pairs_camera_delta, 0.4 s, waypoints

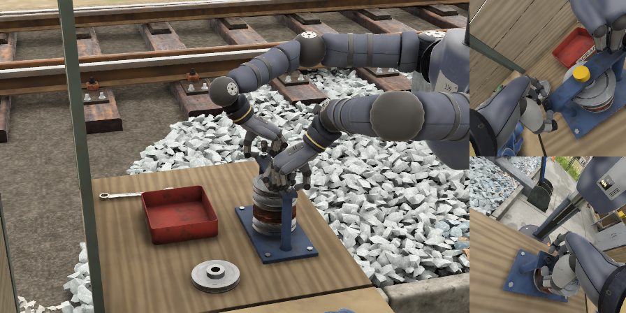R 78 7 1788, 1 90 43, 100 -5 8, 20, tips 18 23 107, 17 70 108, 7 44 68, -10 41 61, -21 40 55. L 122 85 1621, 1 91 42, 100 -5 8, 20, tips 17 -22 107, 17 -70 108, 7 -44 68, -10 -41 61, -22 -40 55. Base. Camera 929, -1 -91 -42

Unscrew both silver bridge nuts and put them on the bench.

R: position x=-2 y=+0 z=+0 rotation rx=+0.4 ry=+36.0 rz=+17.2 grip=-1 thumb thumb_x=-1 thumb_y=+0 thumb_z=-1 index index_x=+0 index_y=+0 index_z=-1 middle middle_x=+0 middle_y=-1 middle_z=+7 ring ring_x=+0 ring_y=+0 ring_z=+3 little little_x=+0 little_y=-1 little_z=+4 | L: position x=-1 y=-1 z=+1 rotation rx=+0.4 ry=+36.8 rz=+17.4 grip=-1 thumb thumb_x=+1 thumb_y=-1 thumb_z=-1 index index_x=-1 index_y=+0 index_z=+0 middle middle_x=+0 middle_y=+1 middle_z=+7 ring ring_x=+0 ring_y=+0 ring_z=+3 little little_x=+1 little_y=+2 little_z=+3 | base forward=+0 left=+0 turn_left=+0.0
